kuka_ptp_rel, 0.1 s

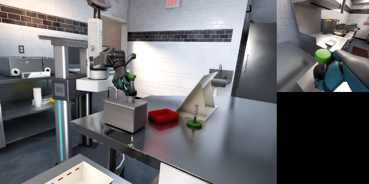R joints 53 98 90 -3 -50 52, 505 -567 1066, 56 -2 -83, -5 -100 -1, 47, tips 16 17 122, 24 78 123, 6 79 123, -8 28 66, -17 31 57. Torso joints 644. Base. Camera 719 -1346 1241, -22 95 -22, 97 23 6

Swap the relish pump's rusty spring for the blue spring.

PTP_REL {A1 2.66, A2 -0.15, A3 18.9, A4 11.39, A5 -4.82, A6 -15.82}
GRIP(32.3)
SET_ring({ring_x 0.1, ring_y -0.2, ring_z -1.7})
